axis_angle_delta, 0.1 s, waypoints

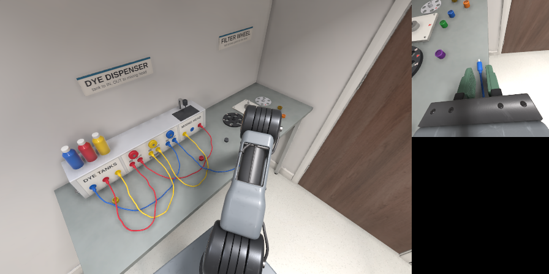R 365 -541 46, 18 -84 -51, -98 -21 -1, 24. Base. Camera 5 116 747, 57 -43 -70, -60 -80 0

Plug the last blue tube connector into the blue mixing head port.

position: 1.0 -2.7 -2.4; rotation: 0.54 0.74 0.39 0.9
base: 0.0 0.0 0.0
